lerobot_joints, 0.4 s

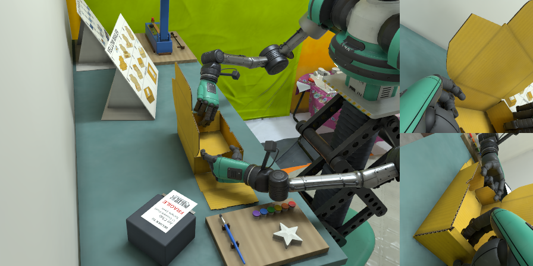R joints 30 23 -22 93 59 -73 -72, 538 -102 46, 37 4 -93, 4 100 5, 19, tips 15 24 124, 24 59 125, 6 57 124, -10 41 62, -21 40 56. L joints 27 35 -34 76 132 -38 -12, 552 95 70, -7 -98 -17, -100 7 0, 49, tips 16 -2 123, 14 -90 124, 6 -43 74, -10 -41 66, -21 -39 59. Torso joints 284. Base. Camera 866 865 689, -26 -79 -56, -96 29 4
{"right_j1.pos": 29.9, "right_j2.pos": 22.8, "right_j3.pos": -22.3, "right_j4.pos": 93.1, "right_j5.pos": 59.1, "right_j6.pos": -72.6, "right_j7.pos": -71.8, "right_grip.pos": 20, "right_thumb_x.pos": 15.4, "right_thumb_y.pos": 24.3, "right_thumb_z.pos": 123.8, "right_index_x.pos": 23.8, "right_index_y.pos": 59.5, "right_index_z.pos": 125.0, "right_middle_x.pos": 6.1, "right_middle_y.pos": 57.5, "right_middle_z.pos": 124.1, "right_ring_x.pos": -9.6, "right_ring_y.pos": 40.9, "right_ring_z.pos": 62.3, "right_little_x.pos": -21.0, "right_little_y.pos": 39.8, "right_little_z.pos": 56.4, "left_j1.pos": 27.3, "left_j2.pos": 35.3, "left_j3.pos": -34.5, "left_j4.pos": 75.7, "left_j5.pos": 131.8, "left_j6.pos": -38.0, "left_j7.pos": -12.3, "left_grip.pos": 51, "left_thumb_x.pos": 16.4, "left_thumb_y.pos": -2.4, "left_thumb_z.pos": 123.2, "left_index_x.pos": 13.7, "left_index_y.pos": -90.0, "left_index_z.pos": 124.1, "left_middle_x.pos": 5.6, "left_middle_y.pos": -43.0, "left_middle_z.pos": 74.3, "left_ring_x.pos": -9.8, "left_ring_y.pos": -40.5, "left_ring_z.pos": 66.1, "left_little_x.pos": -21.0, "left_little_y.pos": -38.8, "left_little_z.pos": 59.4, "t1.pos": 283.6, "forward.pos": 0.0, "left.pos": 0.0, "turn_left.pos": 0.0}

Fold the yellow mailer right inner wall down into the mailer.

{"right_j1.pos": 30.4, "right_j2.pos": 22.9, "right_j3.pos": -23.3, "right_j4.pos": 93.4, "right_j5.pos": 57.0, "right_j6.pos": -72.8, "right_j7.pos": -70.2, "right_grip.pos": 0, "right_thumb_x.pos": 16.6, "right_thumb_y.pos": 42.7, "right_thumb_z.pos": 119.4, "right_index_x.pos": 22.5, "right_index_y.pos": 50.9, "right_index_z.pos": 123.3, "right_middle_x.pos": 6.1, "right_middle_y.pos": 49.1, "right_middle_z.pos": 121.6, "right_ring_x.pos": -9.7, "right_ring_y.pos": 41.0, "right_ring_z.pos": 61.7, "right_little_x.pos": -20.7, "right_little_y.pos": 39.8, "right_little_z.pos": 56.3, "left_j1.pos": 26.0, "left_j2.pos": 34.9, "left_j3.pos": -34.1, "left_j4.pos": 75.0, "left_j5.pos": 132.1, "left_j6.pos": -38.1, "left_j7.pos": -12.9, "left_grip.pos": 50, "left_thumb_x.pos": 12.6, "left_thumb_y.pos": -3.4, "left_thumb_z.pos": 123.5, "left_index_x.pos": 13.9, "left_index_y.pos": -89.0, "left_index_z.pos": 124.0, "left_middle_x.pos": 6.6, "left_middle_y.pos": -44.1, "left_middle_z.pos": 74.3, "left_ring_x.pos": -9.9, "left_ring_y.pos": -40.3, "left_ring_z.pos": 66.3, "left_little_x.pos": -21.6, "left_little_y.pos": -38.7, "left_little_z.pos": 59.4, "t1.pos": 283.4, "forward.pos": 0.0, "left.pos": 0.1, "turn_left.pos": 0.0}
